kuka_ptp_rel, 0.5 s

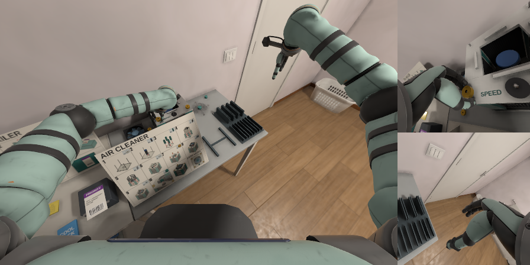R joints 75 53 -49 73 86 -110 96, 620 -322 406, -3 0 -100, 84 -54 -3, 69, tips 12 -2 104, 18 80 105, 3 80 105. L joints 70 35 -77 73 86 -116 159, 561 208 189, 0 0 -100, -42 -91 0, 34, tips 12 -16 104, 18 -63 105, 3 -63 105. Torso joints 385. Base. Head 0 52. Camera 78 -1 705, 61 0 -79, 0 -100 0

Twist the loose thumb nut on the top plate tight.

R: GRIP(68.6)
L: GRIP(21.1)
L: SET_thumb({thumb_x 0.1, thumb_y -2.3, thumb_z 0.1})
L: SET_index({index_x 0.0, index_y 7.1, index_z 0.0})
L: SET_middle({middle_x 0.0, middle_y 9.8, middle_z 0.1})
